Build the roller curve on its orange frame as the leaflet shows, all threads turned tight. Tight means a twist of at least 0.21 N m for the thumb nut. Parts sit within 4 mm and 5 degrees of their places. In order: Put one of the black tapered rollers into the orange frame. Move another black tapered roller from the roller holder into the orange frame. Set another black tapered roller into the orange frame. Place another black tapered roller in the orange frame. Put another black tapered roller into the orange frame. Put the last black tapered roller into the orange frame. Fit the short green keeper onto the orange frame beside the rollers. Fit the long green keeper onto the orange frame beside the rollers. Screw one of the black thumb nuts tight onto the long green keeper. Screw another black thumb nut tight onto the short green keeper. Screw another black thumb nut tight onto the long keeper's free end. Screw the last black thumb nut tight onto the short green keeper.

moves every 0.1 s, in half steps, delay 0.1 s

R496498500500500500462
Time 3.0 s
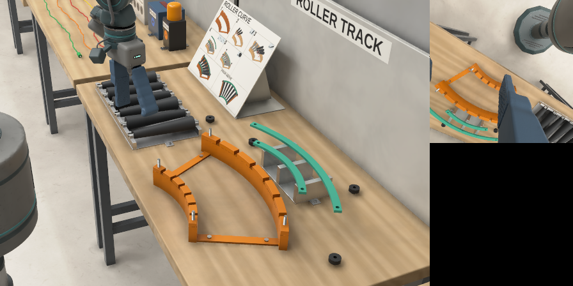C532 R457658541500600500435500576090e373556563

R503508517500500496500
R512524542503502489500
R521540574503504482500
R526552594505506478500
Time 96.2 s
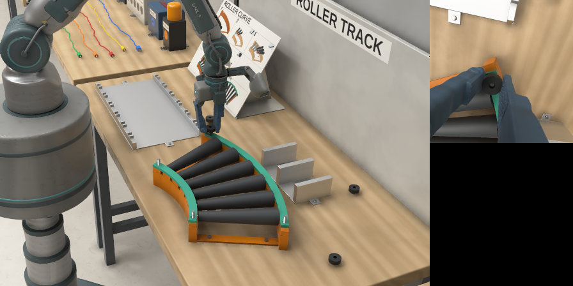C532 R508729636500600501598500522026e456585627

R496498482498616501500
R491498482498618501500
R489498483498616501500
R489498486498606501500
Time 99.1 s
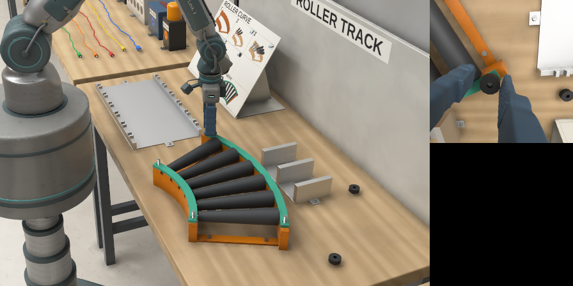C532 R503728639500600500482500598040e454583629

R483498487500380500500
R486498485500382500500
R489498483500382500500
R496498482500380500500
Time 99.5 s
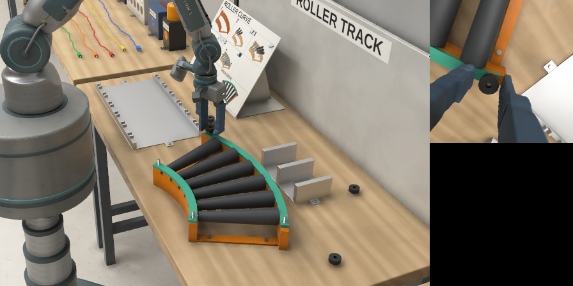C532 R500729637500600500413500550040e453582628

R497496481500380500500
R501496483500380500500
R505498482498380501500
R509498485498380501500
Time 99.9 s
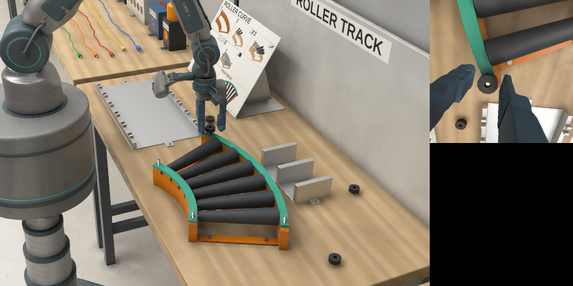C532 R500728633500600501406501466040e453582626

R512498490500386500500
R511498498499416498500
R505500504499452498460
R501498506499480498500
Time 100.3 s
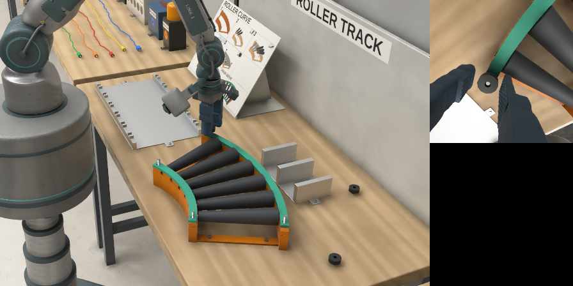C532 R503729630500600500456500410040e455583624

R499498503500494500500
hold
hold
hold
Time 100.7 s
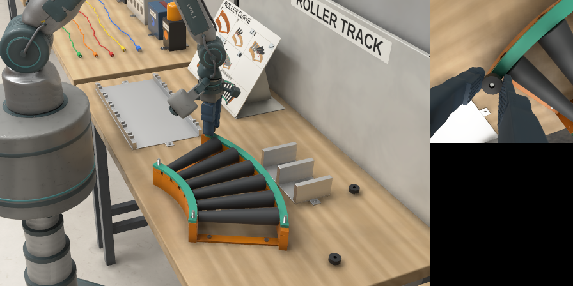C532 R504729632500600500465500406026e455583625

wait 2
R492498498500538500500
R488498500500576500500
R486498504500604500500
R485498507500616500500
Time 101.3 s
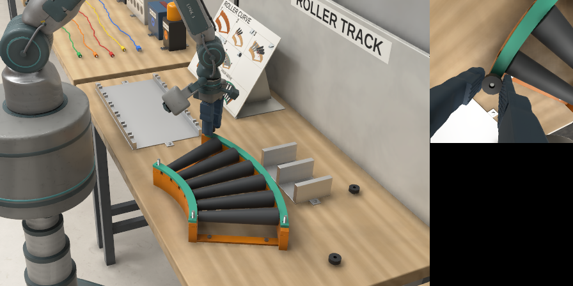C532 R503729632500600500443500418026e455583625

R488498507500622500500
R490498511500624500500
R493498511500624500500
R497498511502624499500
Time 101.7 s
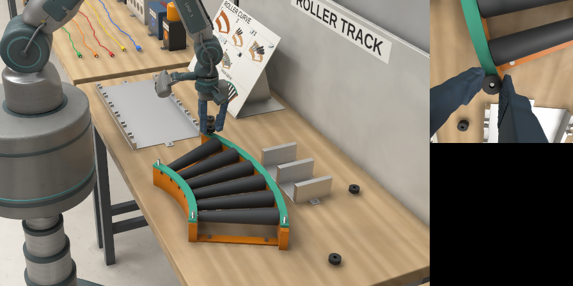C532 R501729634500600500401500488026e454583627

R499498510502624499500
R504498510499624498500
R506498506499624498500
R508498505499624498500
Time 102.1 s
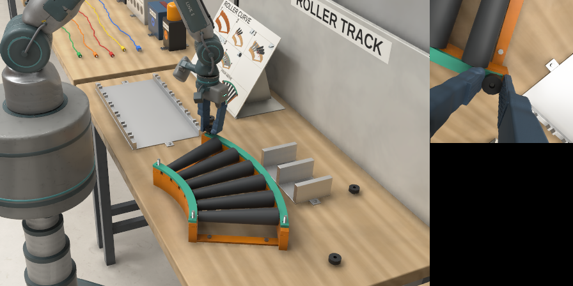C532 R502729637499600500428500569026e454583628

R508498502499624498500
R511498498499624498500
R511498495499624498500
R509498492497624499500
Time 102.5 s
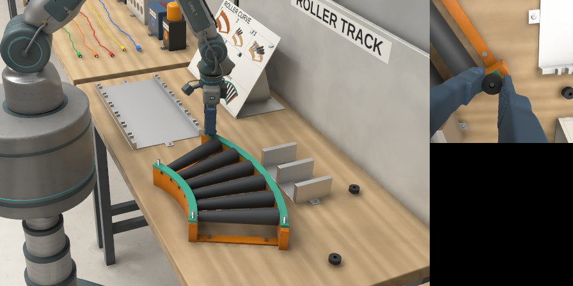C532 R505729638500600501507499600026e455584629

R510498489497624499500
R508498486497624499500
R505498485498624501500
R501498483498622501500
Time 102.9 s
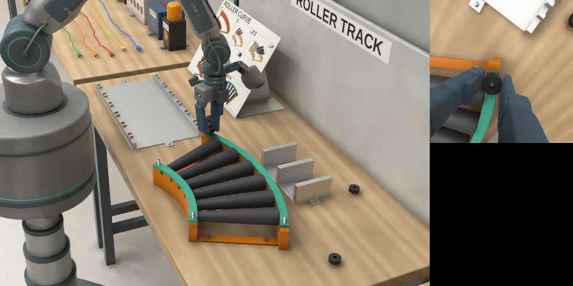C532 R507729637500600501582499558026e456585628

R498498482498622501500
R496498482498622501500
R493498481499624503500
R489498483499622503500
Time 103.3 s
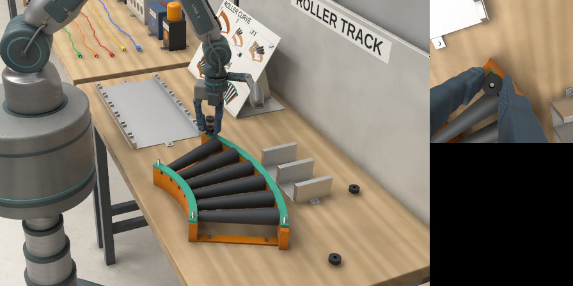C532 R508729634501600501597499474026e456585626

R489498486499610503500
R488498489499592503514
R490498492499558503500
hold
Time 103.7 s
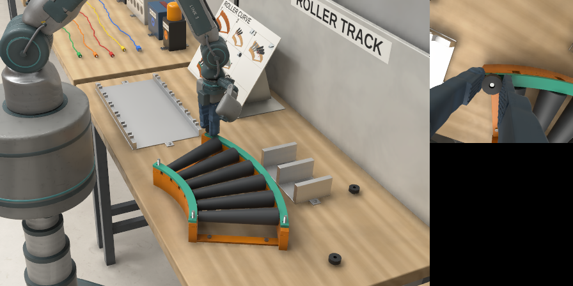C532 R507729632501600500550500414027e456584625

hold
hold
hold
hold
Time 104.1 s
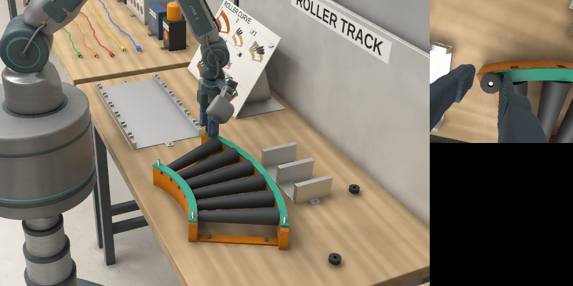C532 R506729631500600500541500409040e456584625

R501496497500480500500
R507494496500456500500
R510496501500424500500
R509496511500398500500
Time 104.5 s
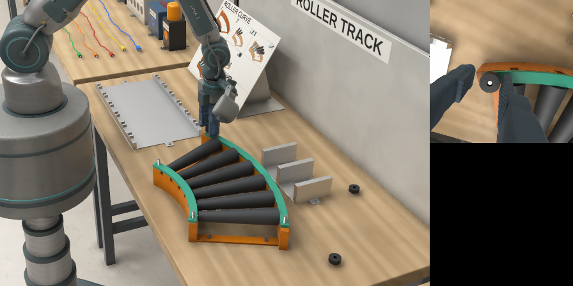C532 R507729631500600500554500416040e456585625

R506498517502384499500
R503496519502380499500
R497498518502380499500
R496496519501380497500
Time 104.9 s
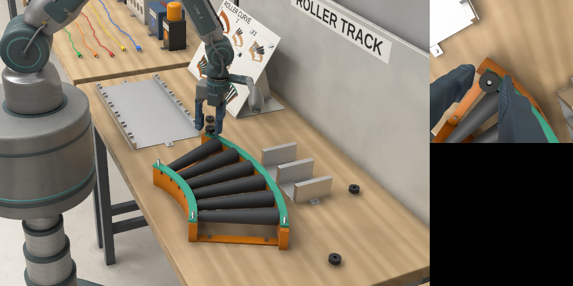C532 R509729634499600500598501480040e457586626

R492498517502380499500
R488496515500380500500
R484498512500380500500
R481496512502380499500
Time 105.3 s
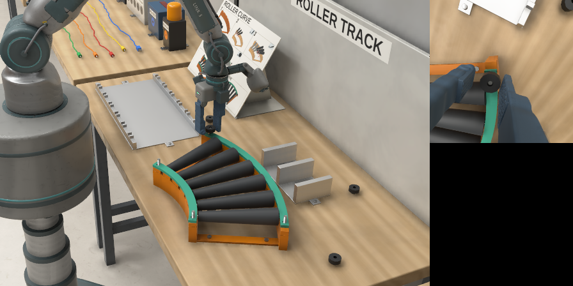C532 R508729637500600500579500562040e456585628

R478498507502382499500
R478498502500382500500
R478498499501380502500
R481496496501380502500
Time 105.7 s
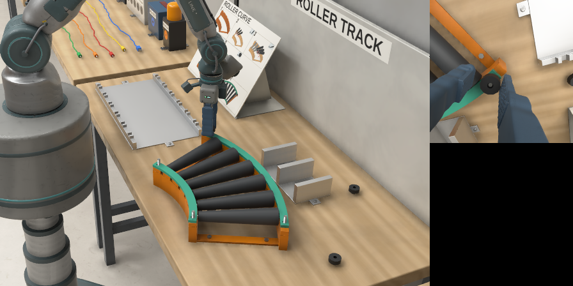C532 R504729639501600500504500600040e455584630

R482496490500380500500
R483496487500380500500
R486498485500380500500
R489498483500382500500
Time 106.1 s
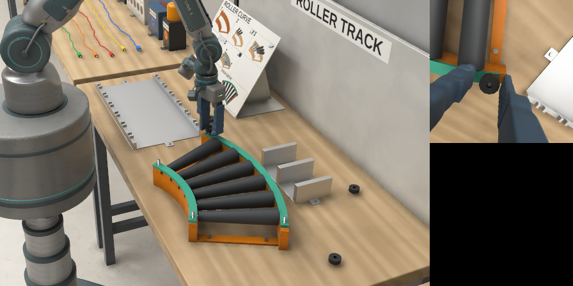C532 R501729637501600500426500567040e453582629

R494498480500380500500
R497498481498380501500
R501498483498380501500
R507498484500380500500
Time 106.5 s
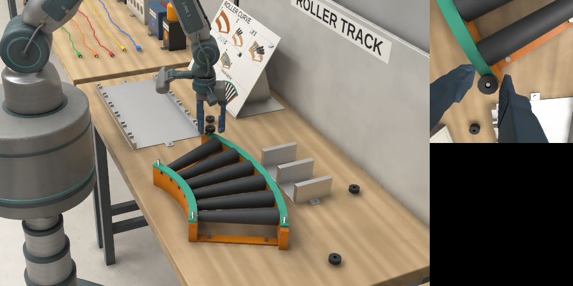C532 R500729633500600501401501487040e453582626

R509496485500380500500
R511498488499386498500
R511498498499416498500
R508500505500452500460
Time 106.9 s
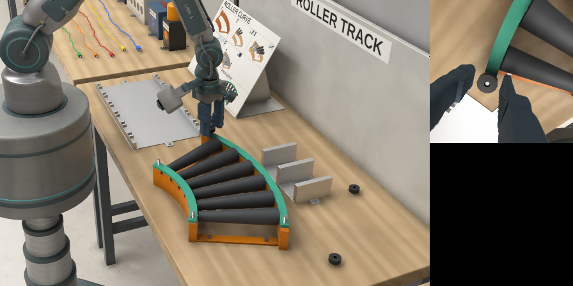C532 R502729630500600501445501417040e454583624

R503498505500480500500
hold
R496498500499500498500
hold
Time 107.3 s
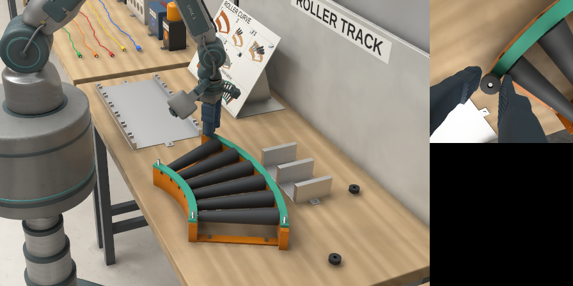C532 R504729631500600501465501406028e455584625

R493498497
hold
hold
R490498499500538500500
R485498502500576500500
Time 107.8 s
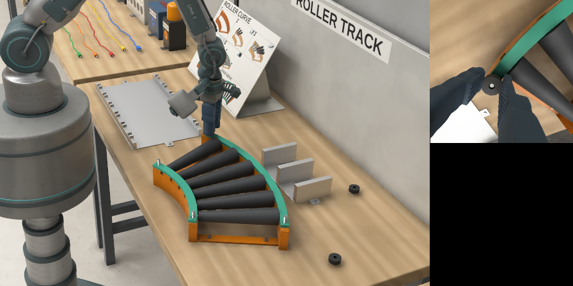C532 R504729632500600500465500406026e455583625

R483498503500602500500
R484498508500614500500
R486498511500622500500
R489498512502624499500
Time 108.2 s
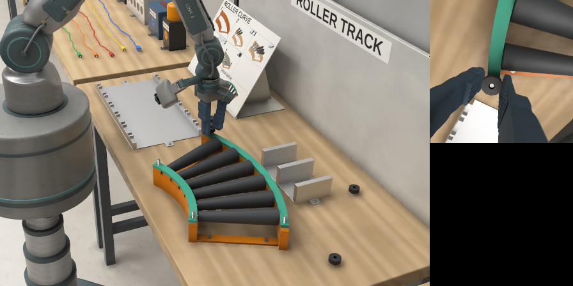C532 R502729633500600499415500447026e454583626

R494498513502624499500
R497498514502624499500
R500498512502622499500
R505498511502622499500
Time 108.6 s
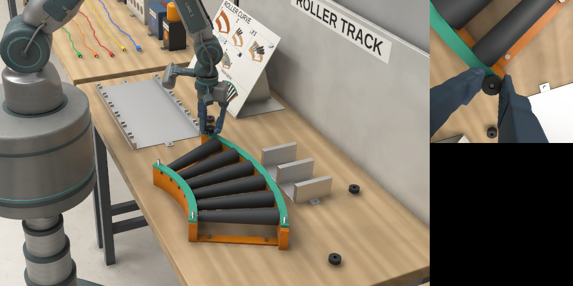C532 R501729635500600500405500532026e454583627

R506498510499622498500
R509498506499624498500
R511498503499624498500
R512498500499622498500
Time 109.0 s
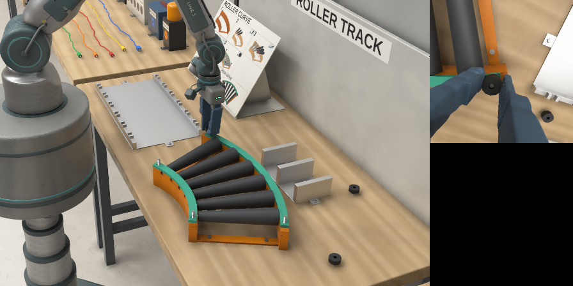C532 R503729638499600500465500594026e455584629

R512498497499622498500
R512498493497622499500
R511498488497622499500
R509498485497620499500
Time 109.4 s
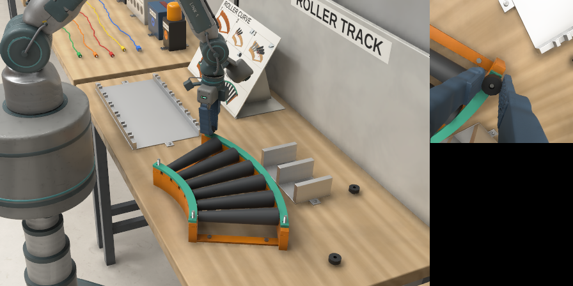C532 R506729638500600501550499587026e456585628

R505498482497620499500
R503498482498620501500
R499498479498622501500
R496498479498622501500
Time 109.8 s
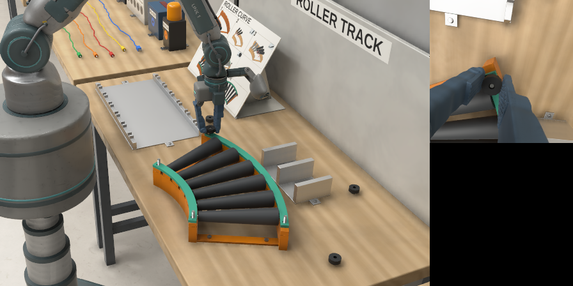C532 R508729636501600501599499517026e456585627

R492498479498620501500
R488498481499618503500
R488498484499608503500
R487498487499592503514
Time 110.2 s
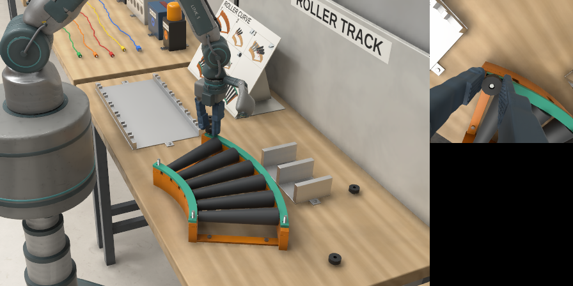C532 R508729633501600501576499435026e456585626

R489498490499556503500
hold
hold
R497498502
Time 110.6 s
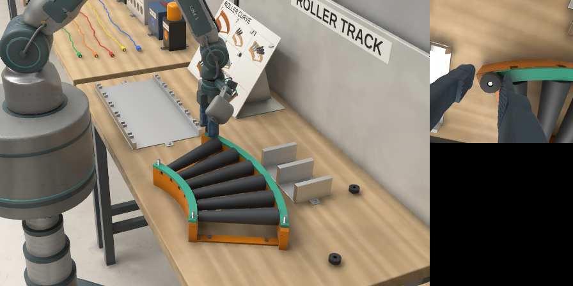C532 R506729631501600500541500409040e456584625

hold
hold
hold
R502496499500480500500
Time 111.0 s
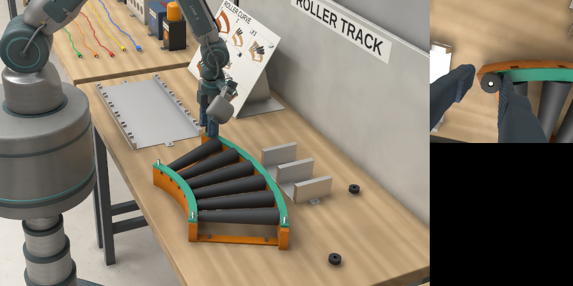C532 R506730631500600500541500409040e456585625

R507494496500456500500
R510496501500424500500
R509498511500398500500
R506498517500384500500
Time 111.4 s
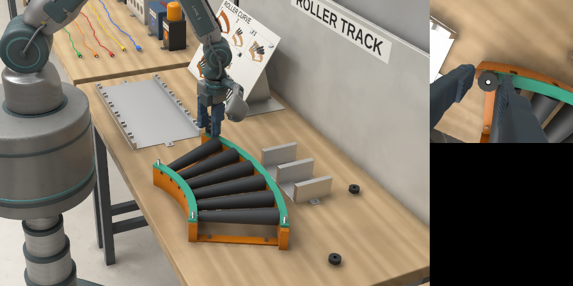C532 R508729631500600500573500432040e457585625

R503496519502380499500
R498496520502380499500
R496496519502380499500
R492498517502380499500
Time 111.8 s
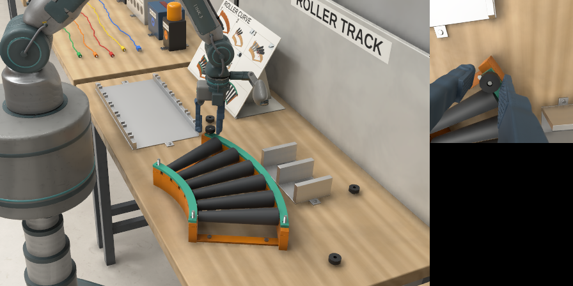C532 R509729635500600500599500512040e457586627

R488498515502380499500
R484496512502380499500
R480496510500380500500
R478498507500382500500
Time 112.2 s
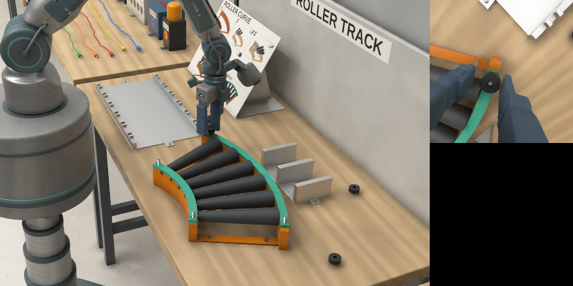C532 R507729638500600500555500584040e456585629

R479498504500382500500
R480498498501380502500
R480496494501380502500
R480496491501380502500
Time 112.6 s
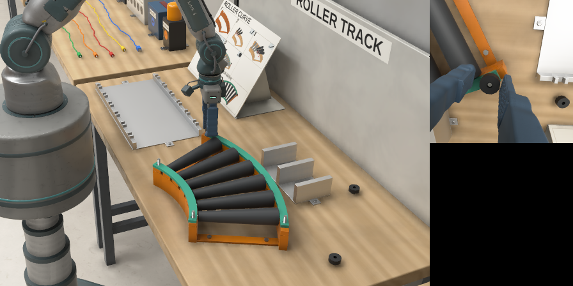C532 R503729639500600500471500596040e455584630

R483496487500380500500
R486498485500380500500
R489498483500380500500
R496498482500380500500
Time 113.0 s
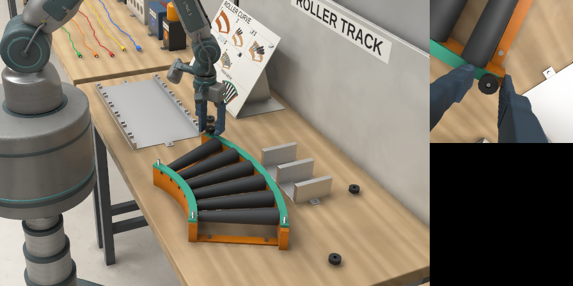C532 R500729636500600500408500540040e453582628

R497498481500380500500
R501498483500380500500
R505498482498380501500
R509498485498380501500
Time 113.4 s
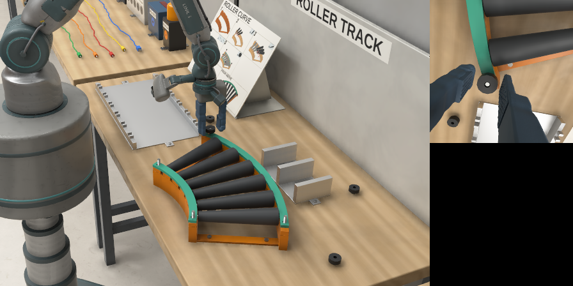C532 R500729632500600501410501456040e454582626

R512498490500386500500
R511498498499418498500
R507498503499452498460
R501498506499480498500
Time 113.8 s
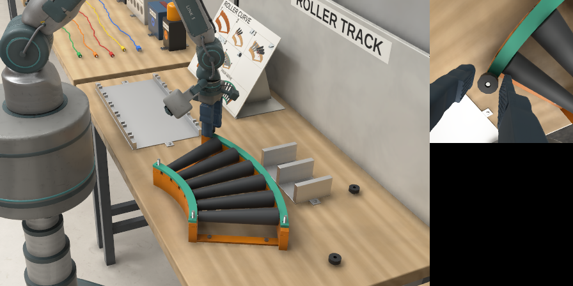C532 R503729631500600500460500408040e455583624

R499498503500494500500
hold
hold
hold
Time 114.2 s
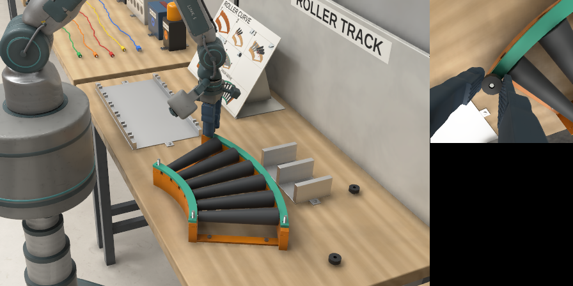C532 R504730632500600500465500406027e455584625

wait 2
R492496498500538500500
R487496501500576500500
R486496504500604500500
R485496507500616500500
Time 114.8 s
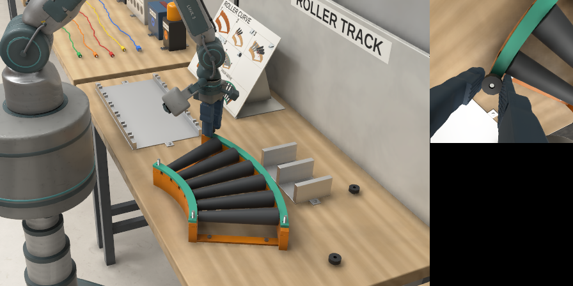C532 R503730632500600500443500418026e455583625

R488496507500622500500
R490496511500622500500
R495496510500624500500
R497496511500624500500
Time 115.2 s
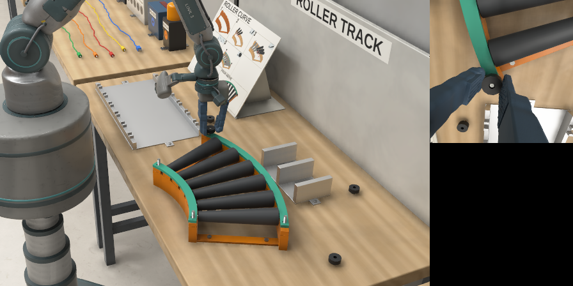C532 R501730634500600500401500488026e454583627

R499496510500624500500
R504496510499624498500
R504496507499624498500
R508496505499624498500
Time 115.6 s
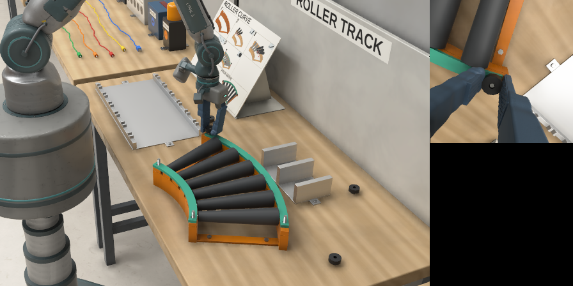C532 R502730637500600500428500569026e455584628

R508496502499624498500
R511496498499624498500
R511496495499622498500
R509496492497622499500
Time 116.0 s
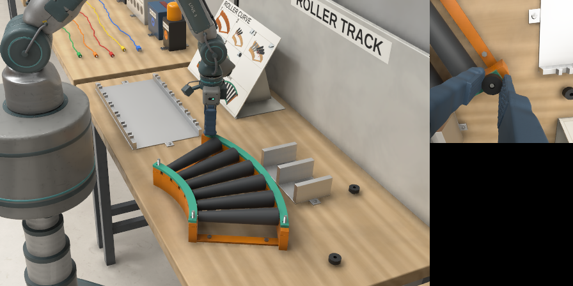C532 R505730638500600501508499600026e455584629

R510496489497624499500
R508496486498624501500
R505496485498624501500
R501496483498622501500
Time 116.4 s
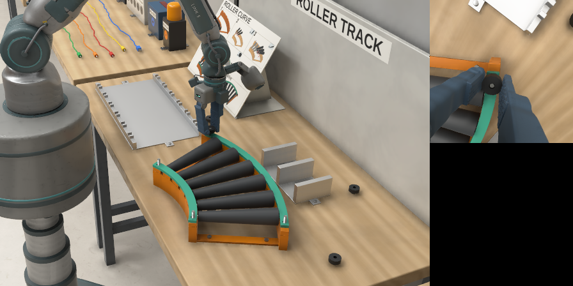C532 R507730637500600501582499558026e456585628

R498496482498622501500
R496496482498622501500
R493496481499624503500
R489496483499622503500
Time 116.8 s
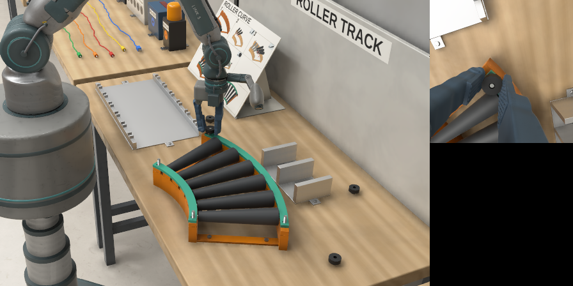C532 R508730634501600501597499474026e457585626

R489496486499610503500
R488496489499592503514
R490496492499556503500
R494496494499522503500
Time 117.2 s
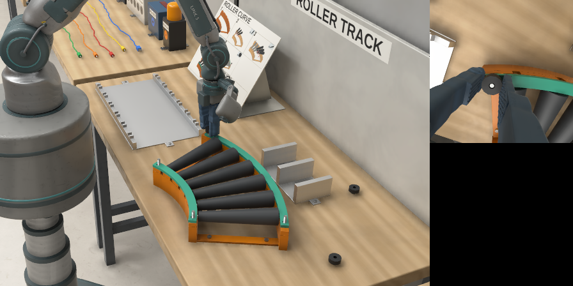C532 R507730632501600500550500413026e456585625

hold
hold
R497498502500500500500
hold
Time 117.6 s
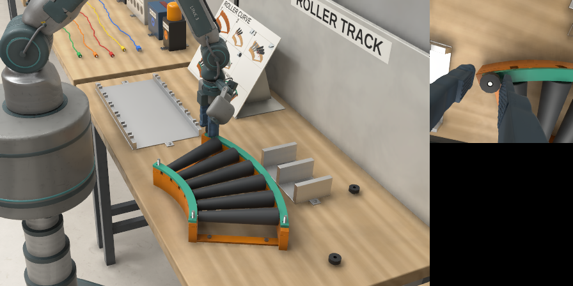C532 R506730631500600500541500409040e456585625

hold
hold
R501496497500480500500
R507494496500456500500
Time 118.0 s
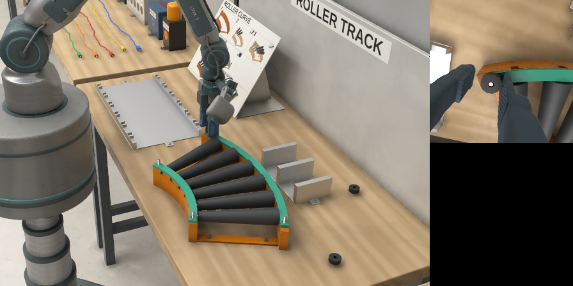C532 R506730631500600500542500409040e456585625

R510494501500424500500
R509496511500398500500
R506498517500384500500
R503498519502380499500
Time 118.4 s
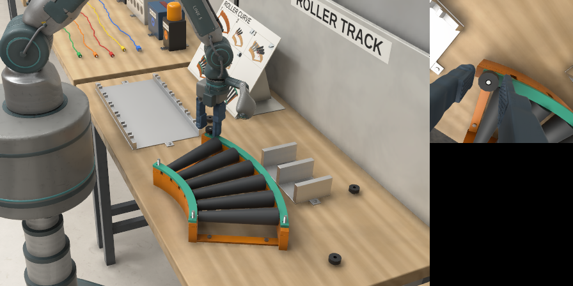C532 R509729632499600500586500449040e457585625

R498498520502380499500
R495496518502380499500
R492496517502380499500
R489496516502380499500
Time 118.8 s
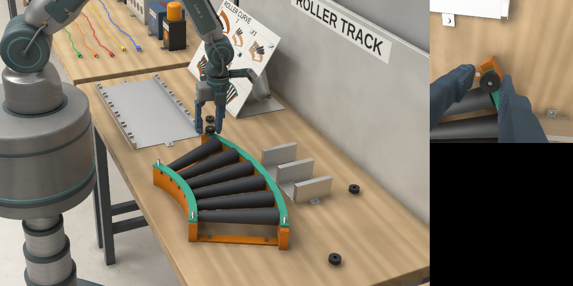C532 R509729636500600500594501533040e457586628

R485498514502380499500
R480498510502380499500
R478496507500382500500
R478496502500382500500
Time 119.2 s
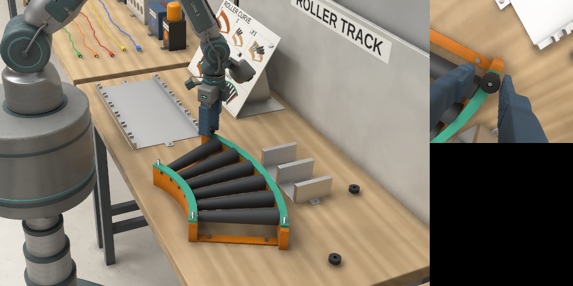C532 R506729639500600500535500594040e456585629

R478498499500380500500
R480498494501380502500
R480496491501380502500
R484496486500380500500
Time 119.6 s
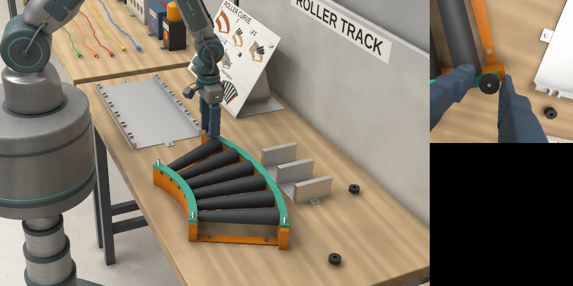C532 R502729638500600500451500587040e454583629

R488498484500380500500
R489498483500382500500
R494498483500382500500
R497498481500380500500
